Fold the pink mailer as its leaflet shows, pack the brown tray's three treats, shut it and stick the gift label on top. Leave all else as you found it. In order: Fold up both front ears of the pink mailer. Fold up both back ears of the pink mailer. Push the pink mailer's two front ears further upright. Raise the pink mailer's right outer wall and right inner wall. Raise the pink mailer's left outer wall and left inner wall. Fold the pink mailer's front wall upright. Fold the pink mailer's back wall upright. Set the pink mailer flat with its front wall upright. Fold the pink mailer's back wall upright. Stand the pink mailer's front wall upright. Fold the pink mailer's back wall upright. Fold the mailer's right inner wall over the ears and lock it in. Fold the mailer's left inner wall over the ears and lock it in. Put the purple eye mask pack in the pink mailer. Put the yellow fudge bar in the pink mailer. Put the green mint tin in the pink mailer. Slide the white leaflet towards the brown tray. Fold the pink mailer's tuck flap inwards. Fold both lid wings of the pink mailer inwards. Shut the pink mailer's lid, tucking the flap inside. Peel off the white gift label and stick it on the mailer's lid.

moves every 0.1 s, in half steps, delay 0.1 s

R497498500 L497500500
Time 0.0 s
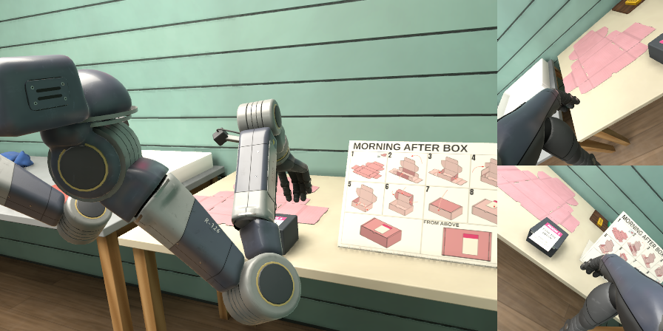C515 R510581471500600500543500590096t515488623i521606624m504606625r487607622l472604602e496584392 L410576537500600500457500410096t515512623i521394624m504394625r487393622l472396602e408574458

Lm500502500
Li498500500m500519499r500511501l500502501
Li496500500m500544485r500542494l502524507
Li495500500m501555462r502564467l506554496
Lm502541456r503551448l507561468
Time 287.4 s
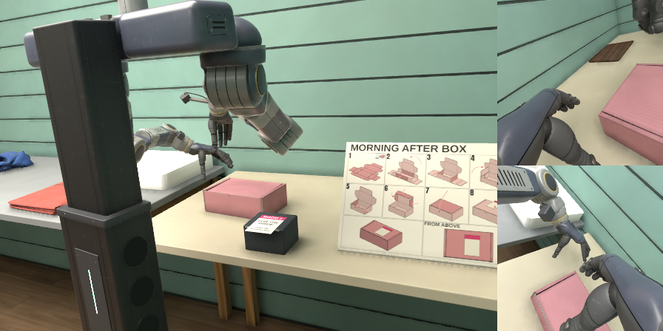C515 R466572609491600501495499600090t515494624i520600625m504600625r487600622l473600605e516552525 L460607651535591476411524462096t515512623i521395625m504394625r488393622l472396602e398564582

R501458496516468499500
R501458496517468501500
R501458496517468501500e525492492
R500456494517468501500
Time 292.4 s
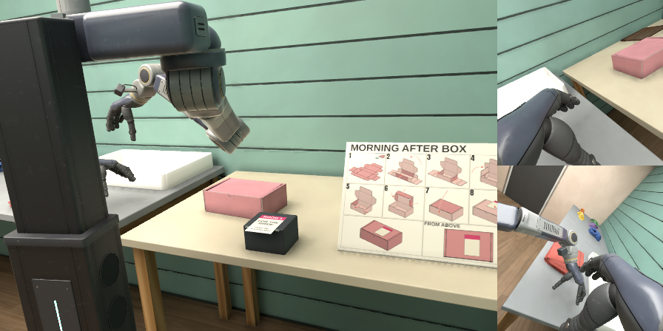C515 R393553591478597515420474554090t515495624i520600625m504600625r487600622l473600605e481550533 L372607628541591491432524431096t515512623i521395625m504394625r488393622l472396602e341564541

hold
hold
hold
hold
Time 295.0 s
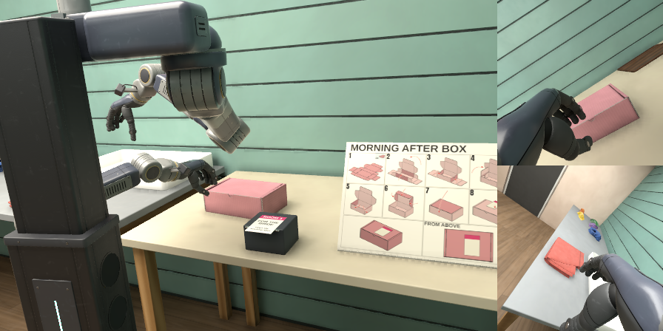C515 R393553591478597515420474554090t515495624i520600625m504600625r487600622l473600605e481550533 L463599568540584538454554429030t515476624i521431625m504430625r488430622l473428609e366588489

L551510403510490499500
L548510403510492499500
L548510403511492498500
L547510401511490498500
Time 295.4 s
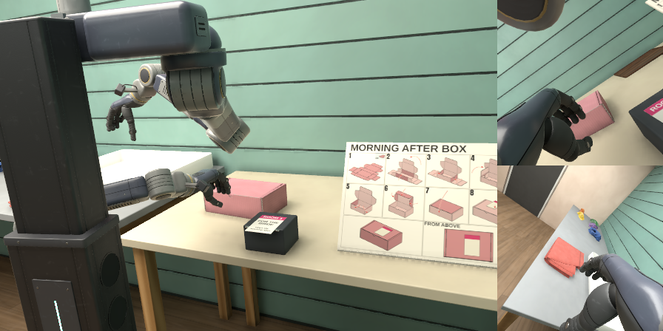C515 R393553591478597515420474554090t515495624i520600625m504600625r487600622l473600605e481550533 L473601549538581546458559431031t515476624i521431625m504430625r488430622l473428609e365588492

L547510401511490498500
L548510403510492499500
L548510400510492499500
L548510397511492501500
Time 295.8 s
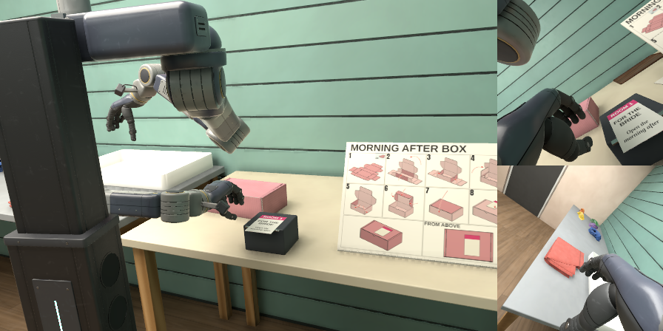C515 R393553591478597514420474554090t515495624i520600625m504600625r487600622l473600605e481550534 L484603526535575556464566434031t515476624i521431625m504430625r488430622l473428609e386584513

L547510395511492501500
L545510402508492501500
L527506437
L507502475500500500500
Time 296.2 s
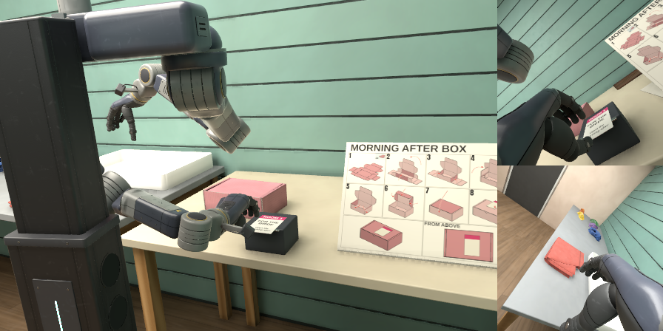C515 R394553591478597515420474554090t515495624i520600625m504600625r487600622l473600605e481550534 L493605508532571563468571437031t515476624i521431625m504430625r488430622l473428609e405578508

hold
hold
hold
hold
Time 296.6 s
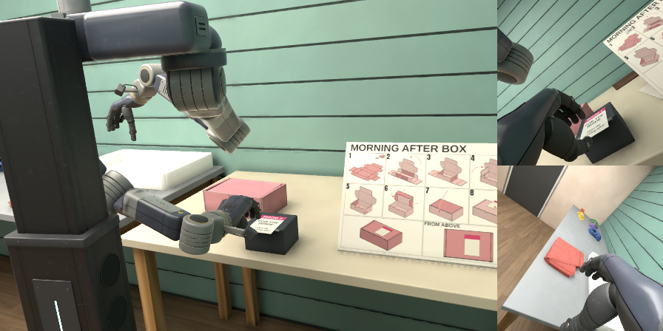C515 R393553591478597514420474554090t515495624i520600625m504600625r487600622l473600605e481550533 L493605507532571563468570437031t515476624i521431625m504430625r488430622l473428609e407577506

L497500497
L496500498
hold
hold
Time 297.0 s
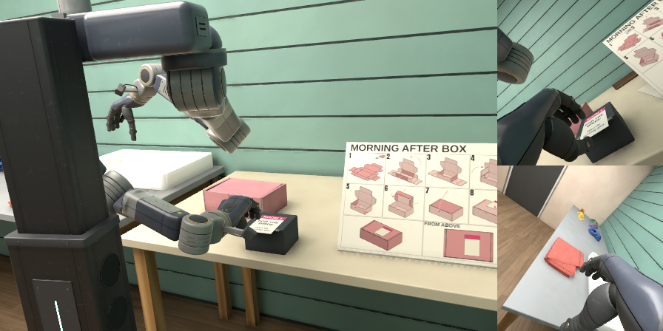C515 R394553591478597515420474554090t515495624i520600625m504600625r487600622l473600605e481550533 L493605507532571563468570437031t515476624i521431625m504430625r488430622l473428609e406577506

hold
L504518510
L510534521
L512534526
L512526526
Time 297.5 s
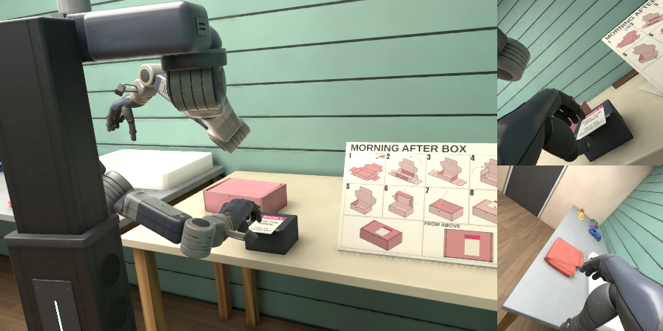C515 R393553591478597515420474554090t515495624i520600625m504600625r487600622l473600605e481550533 L494609510532571563468570437031t515476624i521431625m504430625r488430622l473428609e406578506

L512514529
L512504526
L507498518
hold
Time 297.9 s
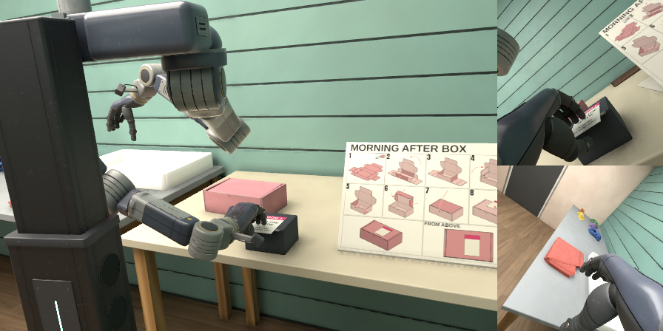C515 R393553591478597515420474554090t515495624i520600625m504600625r487600622l473600605e481550533 L497613517532571563468570437031t515476624i521431625m504430625r488430622l473428609e407577507

hold
Lt500496500i500503500m500503500r500505500l500504500
Li500504500m500504500r500506500l500505500
Lt500496500m500504500r500506500l500505500
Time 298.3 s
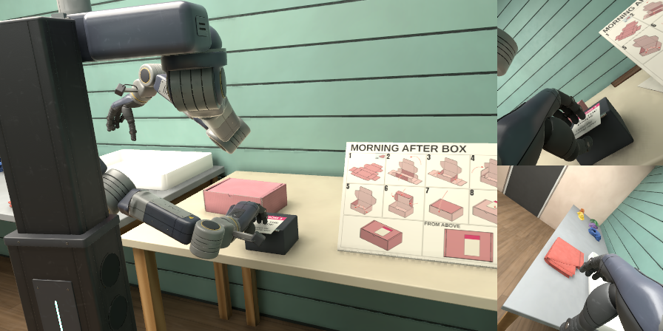C515 R393553591478597515420474554090t515495624i520600625m504600625r487600622l473600605e481550533 L497613517532571563468570437026t515473624i521433625m504433625r488434622l472431609e407577507

Lt500496500i500504500m500504500r500506500l500505500
Li500504500m500504500r500506500l500505500
Lt500497500i500504500m500504500r500506500l500505500
Lt500497500i500504500m500504500r500506499l500505500
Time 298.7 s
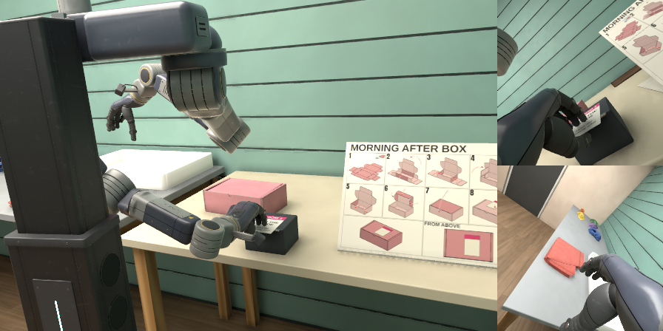C515 R393553591478597515420474554090t515495624i520600625m504600625r487600622l473600605e481550533 L497613517532571563468570437017t515470624i521438625m504437625r488441622l472437609e407577507

Lt500496500i500504500m500504500r500506499l500505500
Lt500496500i500504500m500504500r500506500l500505500
Lt500496500i500504500m500504500l500505500
Lt499496500i500504500m500504500r500503500l500505500
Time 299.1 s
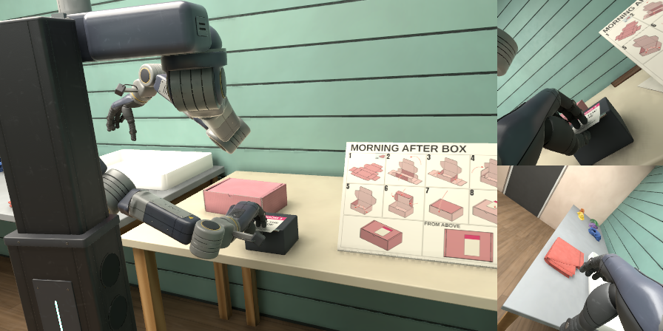C515 R393553591478597515420474554090t515495624i520600625m504600625r487600622l473600605e481550533 L497613517532571563468570437010t515466624i521442625m504442625r488447622l472443609e407577507

Lt500495500i500504500m500504500r500500499
L500500500500498500500t499500500i500505500m500500501
L500502500t500496498i500501499m500501499r500501499
L500502500500500500500t501489496i499504498m500502498
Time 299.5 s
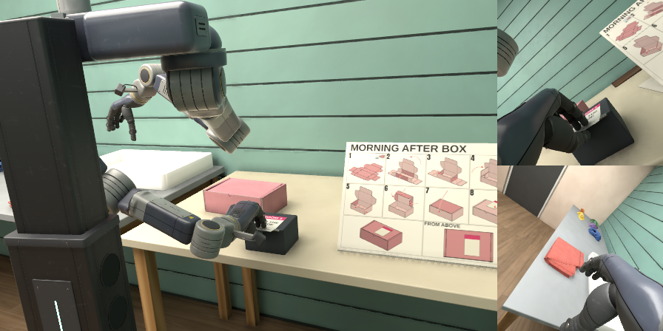C515 R393553591478597515420474554090t515495624i520600625m504600625r487600622l473600605e481550533 L497612517532571563468571437006t515465625i521445626m504444626r487447621l472447609e407577507

L499502498t502482494i499506497m500504498
L499500498i499508497m501505498r501502499
L500484503t502488496i500509497m501506498r501504499
L504466507i500510496r501504498
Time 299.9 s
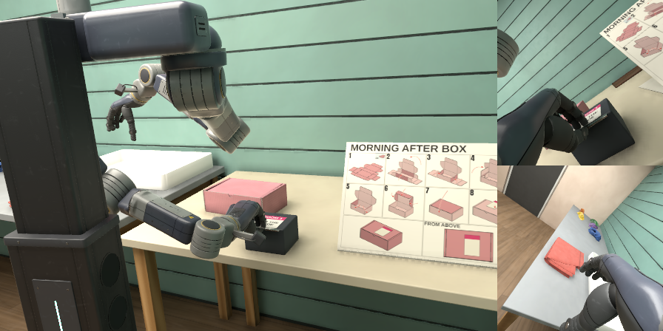C515 R393553591478597515420474554090t515495624i520600625m504600625r487600622l473600605e481550533 L497612517532571563468571437000t515458623i521445625m504444625r488446622l472447609e407577507

L505454509r500504498l500501500e501494520
L505450509502500499500m500504498r500501500
L505450509503500497500r500499501
L505452512504500499500
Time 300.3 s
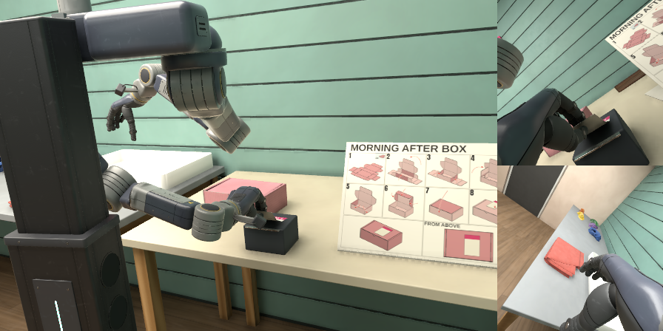C515 R393553591478597515420474554090t515495624i520600625m504600625r487600622l473600605e481550533 L499601520532570564469571437000t515458622i521447624m504446624r488450621l472448609e407576511

L506452510506500498500
L505450509507500496500
L501446504507500496500
L498446501509500495500
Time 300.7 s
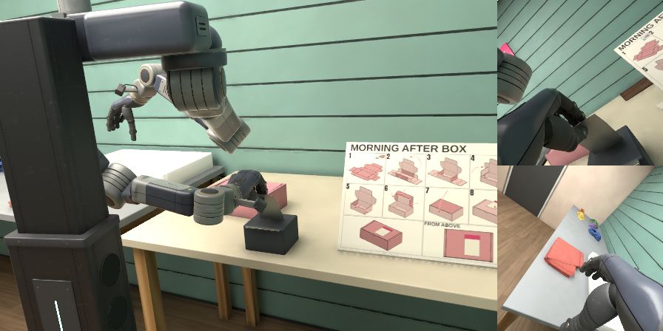C515 R394553591478597515420474554090t515495624i520600625m504600625r487600622l473600605e481550533 L500590522534567567470575441000t515458622i521447624m504446624r488449621l472448609e408575514

L500466500
L499488498
hold
hold
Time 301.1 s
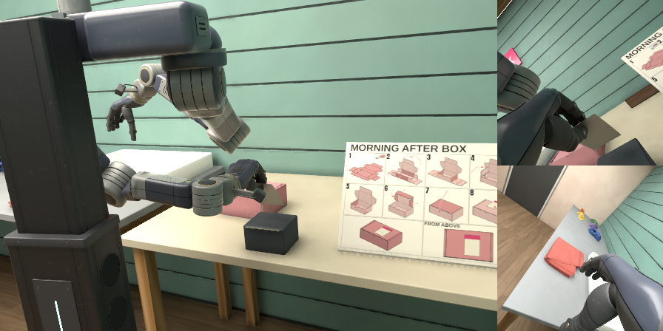C515 R393553591478597515420474554090t515495624i520600625m504600625r487600622l473600605e481550533 L500585522535564568471577443000t515458622i521447624m504446624r488449621l472448609e408574514

R541502507495508497500t500504500i501495500m500495500r500496500l500497502 Lt501492498
R584506517492516494500t500505500i501494500m500494500r500490500l500496502 Lt501495498i499507497
R602506520491518492500i500494500m500494500r500495500 Lt501496499i499506498
R602508520489518494500t500504500i500494500m500494500r500495500l500498501 Lt501497499i499505498m500503498
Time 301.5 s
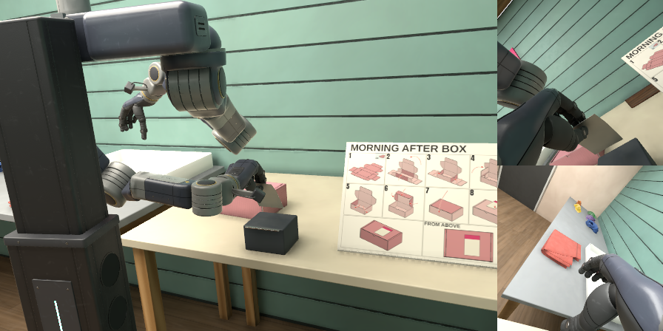C515 R405554594482598512423478561081t515499624i521594625m504595625r487593622l473597606e485550532 L500585522535564568471577443000t515458623i521447624m504446624r488449621l472448609e408574514

R599506520489518494500t500505500l500496502
R598506521488518492500t500501500i500499500m500499500r500497500l500496502e543492492 L497500505t501497499m500502499
R598506521489518491500t500506500i500497500m500498500e542488493 L493500543i500504498
R598508521489520491500t500502500i500499500m500499500e537490491 L487500586502502499500i500503499m500501500
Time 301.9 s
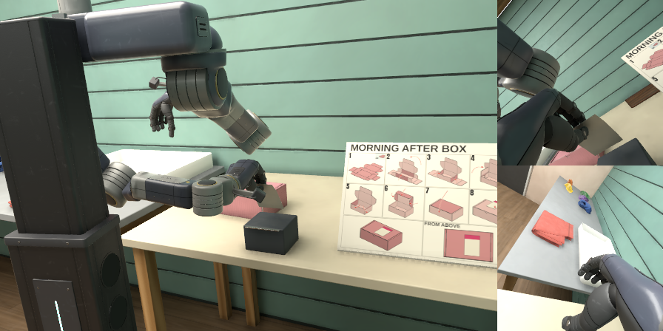C515 R428555598488599506432488572073t515502624i521590625m504590625r487590622l473592608e495550530 L500586524535564568471577443000t515459623i521448624m504447624r488449621l472448609e408574515

R596508522488520492500t500504500i500497500e533488492 L483500608502504499500
R596508522488518492500t500499500i500501500 L481502609502504499500t500497499
R598506521491518492500t500499500 L483500608503504497500m500502499e445504537
R598508518491518492500 L484500607504504499500e451500535
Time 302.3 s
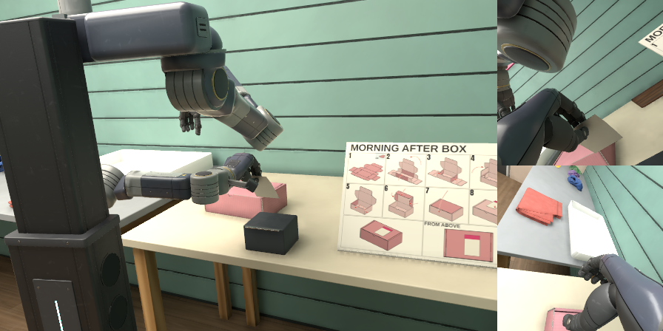C515 R450558603494600498442498582069t515505625i521588625m504589625r487590622l473590609e502548528 L497586547537563568470577444000t515459623i521447625m504447624r488449621l472448609e397577523

R598512515491518492500 L483500605504504499500e455498531
R598518512489518491500 L483500605502504499500e460496530
R597526508489518491500 L483500608502504499500e465492530
R595532502491518492500 L483500608502504499500e472488532
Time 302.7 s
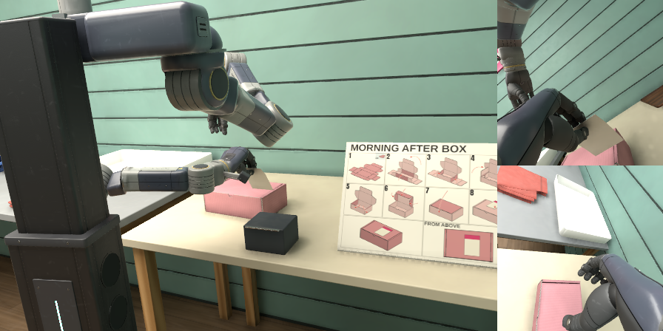C515 R472561606499600491455508589070t515504625i521589625m504589625r487590622l473590609e509545525 L494586571539562568469579447000t515459623i521447625m504447624r488449621l472448609e387577530

R591540495491516492500 L484500607502504499500e478484533
R587548490489516494500 L484500607503504497500e484480533
R582554484492516494500 L483498605503504497500e489476536
R578560480492514494500 L483498599502504499500
